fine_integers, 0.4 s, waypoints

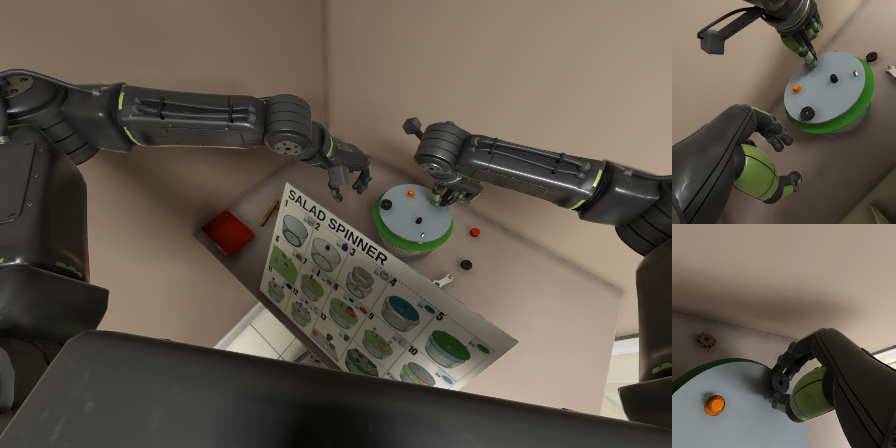R 506 -188 143, 0 0 -100, 52 -85 0, 18, tips 14 29 124, 24 62 125, 6 62 125, -10 43 56, -22 41 51. L 452 36 196, 1 0 -100, -67 74 -1, 34, tips 15 -23 124, 23 -71 125, 6 -71 125, -10 -40 66, -21 -39 60. Base. Head 9 56. Camera 94 10 603, 55 8 -83, 15 -99 0
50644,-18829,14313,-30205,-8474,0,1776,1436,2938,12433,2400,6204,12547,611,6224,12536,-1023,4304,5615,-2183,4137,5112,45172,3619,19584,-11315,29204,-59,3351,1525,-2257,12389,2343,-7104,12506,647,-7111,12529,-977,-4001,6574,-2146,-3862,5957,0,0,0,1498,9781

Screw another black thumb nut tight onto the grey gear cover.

50672,-18851,14288,-30207,-8461,-4,2685,1421,2379,12432,2357,6788,12555,614,6820,12521,-1036,4339,5607,-2124,4095,5149,45209,3658,19569,-11316,29203,-52,3378,1576,-2293,12388,2342,-7099,12509,647,-7110,12495,-980,-4005,6574,-2124,-3858,5966,1,7,0,1502,9780
